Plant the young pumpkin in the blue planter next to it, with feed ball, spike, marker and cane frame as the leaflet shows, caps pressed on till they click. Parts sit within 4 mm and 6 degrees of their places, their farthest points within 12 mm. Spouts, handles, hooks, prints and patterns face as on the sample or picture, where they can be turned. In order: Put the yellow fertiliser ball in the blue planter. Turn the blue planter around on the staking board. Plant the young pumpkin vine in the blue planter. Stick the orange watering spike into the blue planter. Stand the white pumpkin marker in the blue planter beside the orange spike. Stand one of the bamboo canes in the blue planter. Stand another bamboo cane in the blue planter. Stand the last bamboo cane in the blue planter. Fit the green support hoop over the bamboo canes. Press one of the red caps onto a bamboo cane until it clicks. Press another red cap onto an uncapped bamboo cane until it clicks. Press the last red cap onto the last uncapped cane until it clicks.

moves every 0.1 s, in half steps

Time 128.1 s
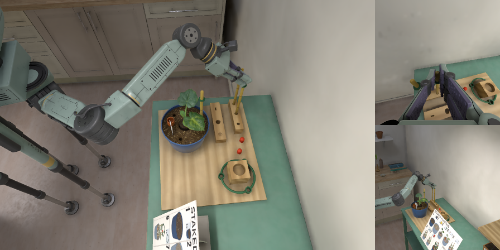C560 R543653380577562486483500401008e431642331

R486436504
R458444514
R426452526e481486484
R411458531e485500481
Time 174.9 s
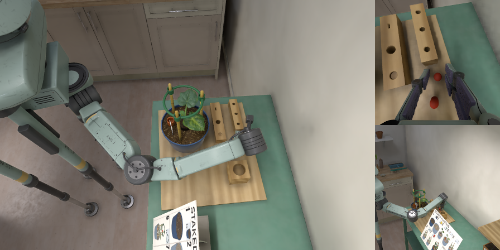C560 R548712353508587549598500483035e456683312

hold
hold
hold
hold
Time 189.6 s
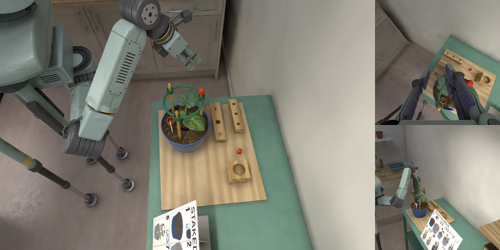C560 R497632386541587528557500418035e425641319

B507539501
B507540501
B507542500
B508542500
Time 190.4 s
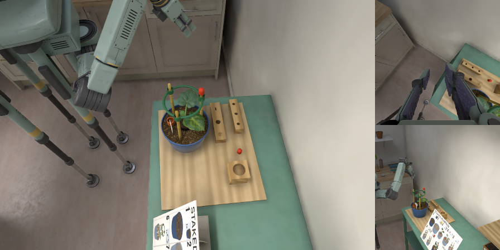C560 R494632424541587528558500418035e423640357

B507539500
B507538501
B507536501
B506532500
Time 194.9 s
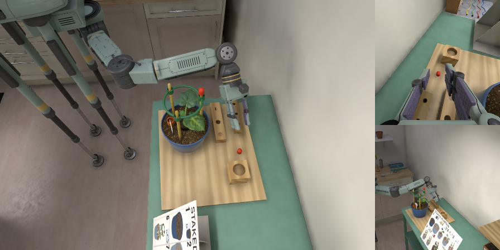C560 R542684354521568429406494466035e438656394

R510534475497538495500
R510534475497536495500
R510532475496534493500
R508532477496532493500
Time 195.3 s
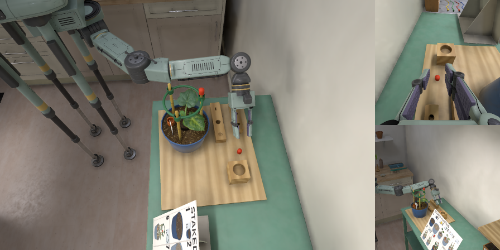C560 R544692348504565424400498493035e451660402

R506530482497526495500
R505526486497516497500
R502516493499508498500
R501506498500502500500
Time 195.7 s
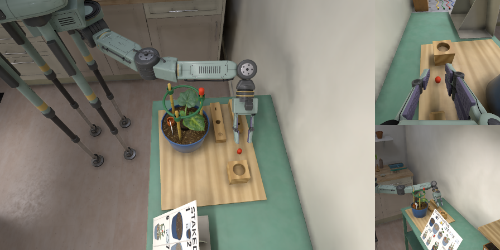C560 R545696345497565424400500504035e458663409

hold
hold
hold
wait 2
R499522496
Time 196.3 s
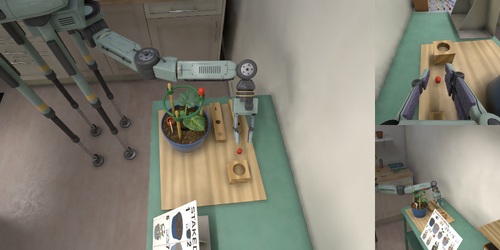C560 R545696345497564423400500504035e458663409

R497546490
R496560486
R498558486
R499546488
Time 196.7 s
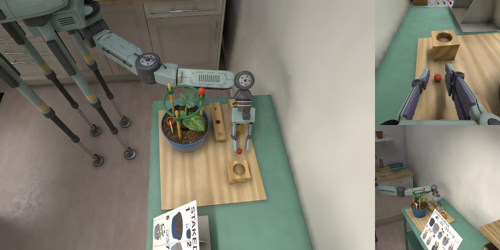C560 R544709342497564423400500504035e458669409

R500532494
R499516498
hold
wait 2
R500500500500500500465
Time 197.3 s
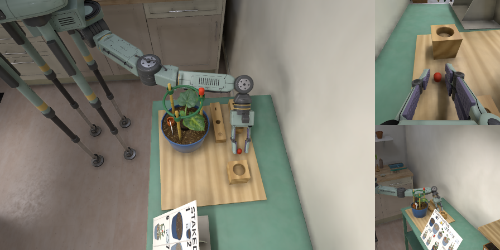C560 R544712342497564423400500504035e458671409

hold
hold
hold
hold
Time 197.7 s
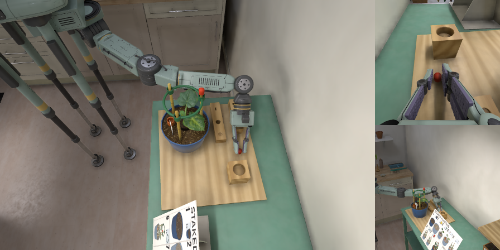C560 R544712342497564423400500504018e458671409

hold
hold
hold
hold
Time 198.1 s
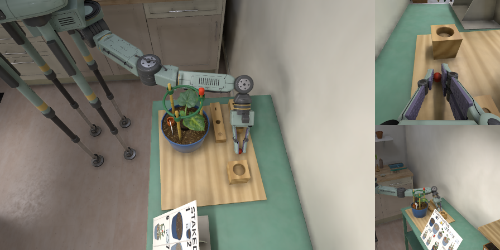C560 R544712342497564423400500504017e458671409

hold
hold
hold
R500478500
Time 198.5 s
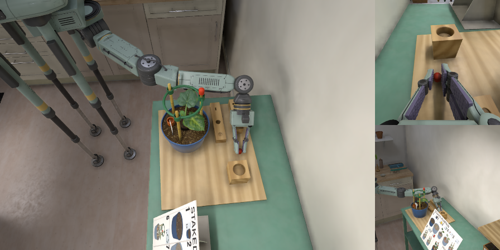C560 R544712342497564423400500504017e458671409

R496452501
R485428504500498500500
R474414505500494500500
R469404506500492500500
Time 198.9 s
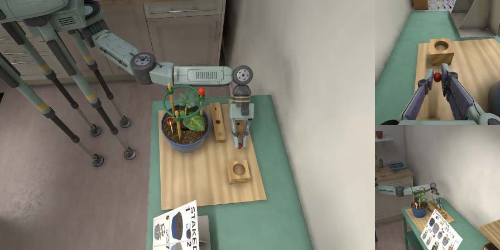C560 R542698343499564423400500501017e453663404

R467404509500494500500
R467402509500494500500
R469406508501494502500
R467402509501494502500
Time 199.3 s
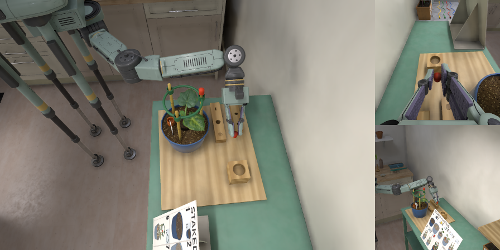C560 R535677344503564423400500496017e444653398

R465402509500492500500
R465404509500492500500
R463408510500494500500
R457412516500492500500e460462490
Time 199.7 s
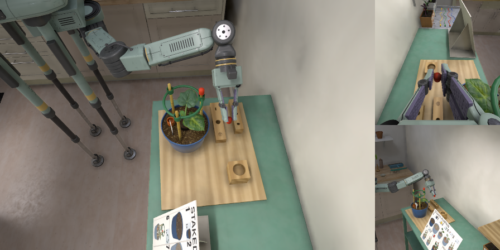C560 R527656347508564423400500490017e435642396

R447418520501492502500
R438428523501492502500
R429434527500490500500
R421444531502490499500
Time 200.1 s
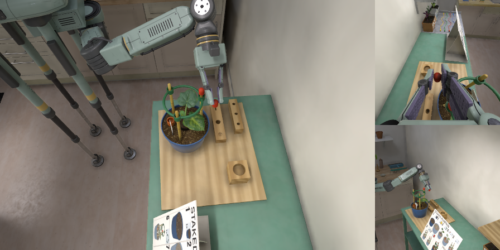C560 R514639352513564424401500483017e422635392

R417454530502488501500e424496477
R411468521501482502500e409512470
R407484508500476500500
R410500497502472499500
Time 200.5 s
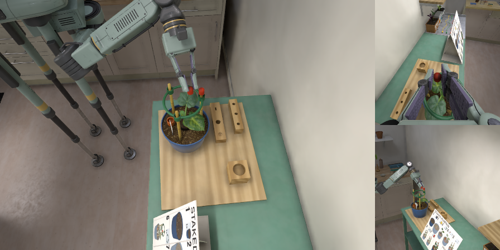C560 R494632357524563426405500469017e402636386

R420512488502472501500
R447520481501478502500
R475522477501486502500
R493516483
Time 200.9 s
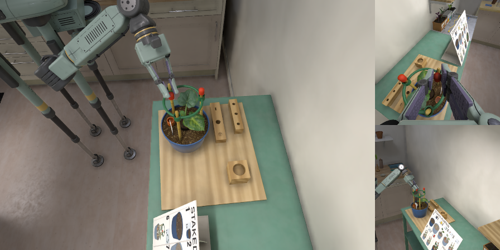C560 R482635354535564432411500454017e385644383

hold
hold
hold
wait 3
R508502483501500498500
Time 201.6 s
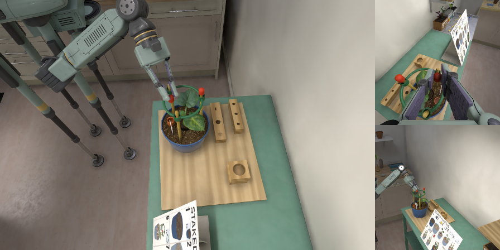C560 R482636353535564432411499453017e385644382

R518506466
R519512462
R515516469
R510518483
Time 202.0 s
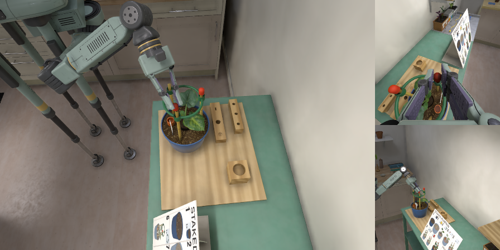C560 R486638346536564432411501454017e387646382

R505516495
R500516500
R498516501
R500510500
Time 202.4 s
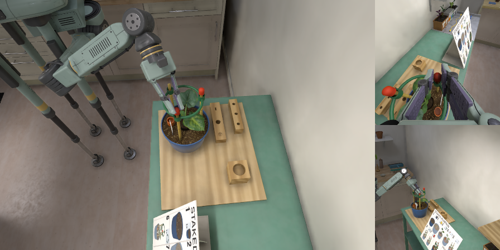C560 R486641345536564432411501454017e386648381

hold
hold
R500510500502500501500
R499514498
R501520498505500503500
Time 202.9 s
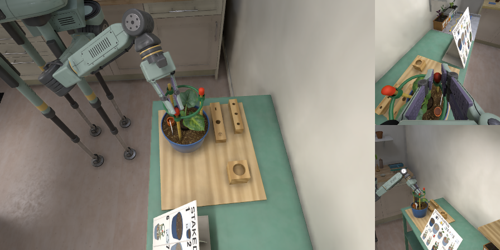C560 R486642345536564432411501454017e386648381

R503524497
R503526497
hold
hold
R504530493505500505500
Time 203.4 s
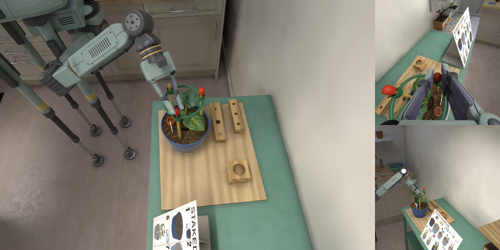C560 R486642345536564432411501453017e386649381

R506534492506500507500
hold
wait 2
R504536493
R504538493508500506500
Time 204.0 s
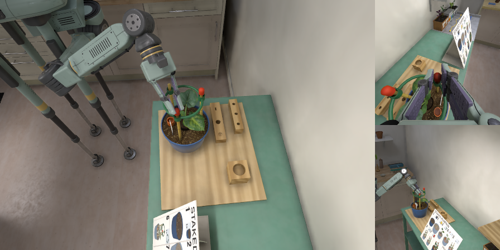C560 R486642345536564432412500453017e387649381

hold
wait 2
R505540495
R505542495508502506500
hold
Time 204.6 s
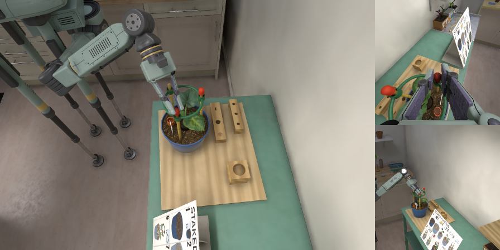C560 R486642345535564432411500454017e387648381

R506540492
R506540492
hold
hold
R503528495505498503500
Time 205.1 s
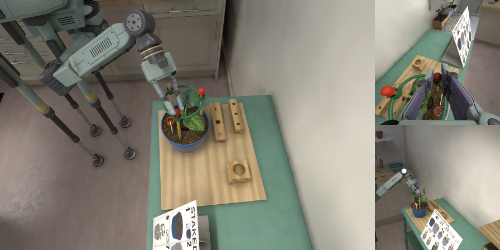C560 R486642345535564432411500454017e387648381

R501516498504498501500
R501508498502500501500
R502502499500500500500
hold
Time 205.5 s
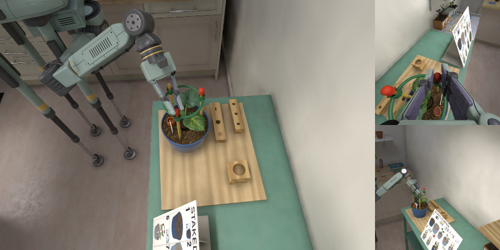C560 R486642345536564432411500454017e386648381

hold
R500502500502500499510
R500502500500500500508
hold
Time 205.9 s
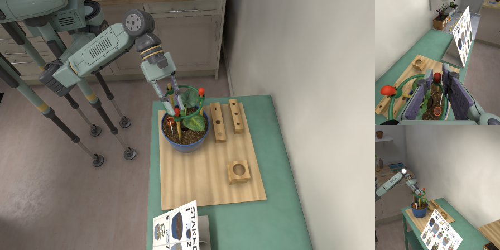C560 R486642345536564432412500453024e386648381

hold
hold
hold
R500500500502500499475
hold
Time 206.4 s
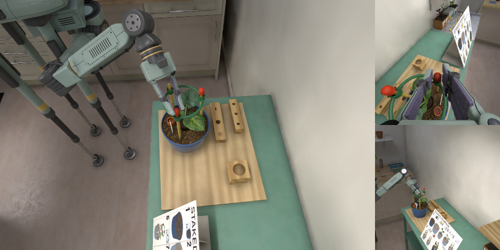C560 R486642345536565433411501453019e386648381

R500500500500500500500
hold
hold
hold
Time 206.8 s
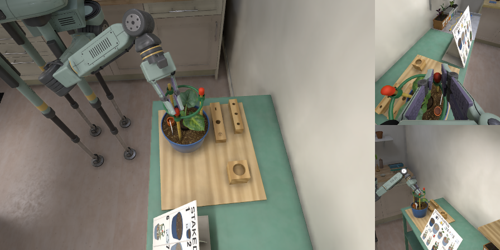C560 R486642345536565433411500453017e386648381

hold
hold
hold
hold
R502510499502500501500
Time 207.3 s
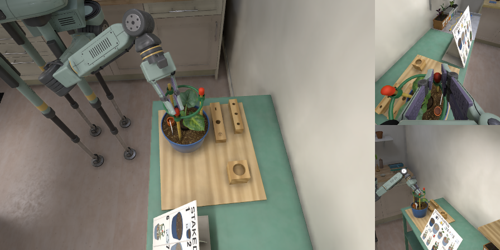C560 R486642345536565433411500453017e386648381

R503520497503500503500
R503530495505500503500
R505538495505500505500
R504540493
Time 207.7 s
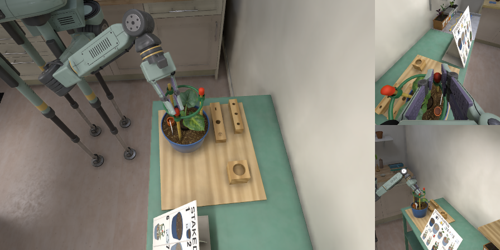C560 R486642345536564432412500453017e387649381

R506542492508500506500
hold
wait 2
R503530495505500505500
R501518498502500501500
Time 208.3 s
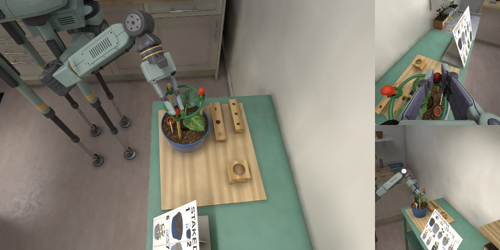C560 R486642345536565433412500453017e387648381

R501510498
R501504498502500499500
R501502498500500500500
hold
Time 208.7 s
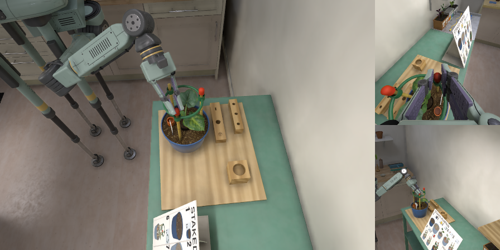C560 R486642345536565433412500453017e386648381

hold
R500502500500500500510
R500502500500500500508
hold
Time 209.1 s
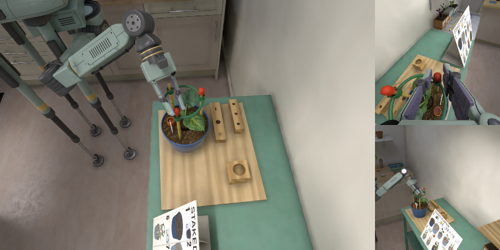C560 R486642345536565433412500453025e386648381

hold
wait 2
R496482509500500500509
R491464519
R486462541
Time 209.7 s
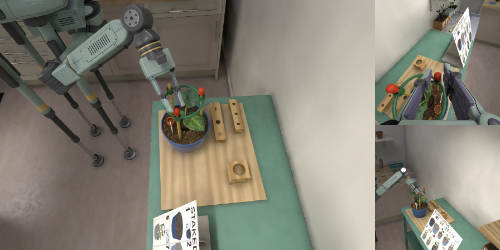C560 R485638347536565433412500453029e386646382

R483474560
R482496581498500499500e476470512
R481518594e472472511
R482532596e483484507
